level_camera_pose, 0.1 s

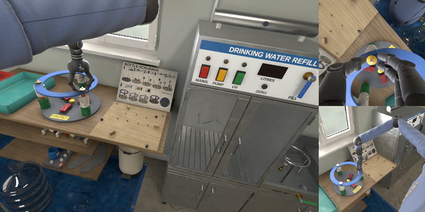R -400 544 905, 0 100 -1, -87 0 -49, 29, tips 0 -27 177, 15 25 178, -15 25 178. Base. Camera 760, 7 57 82, 99 -11 0
R400636476500600499413500451029t500500500i500500500m500500500 B500500500

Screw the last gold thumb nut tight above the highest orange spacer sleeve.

R400636476500600500438500421029i500499500m500499500
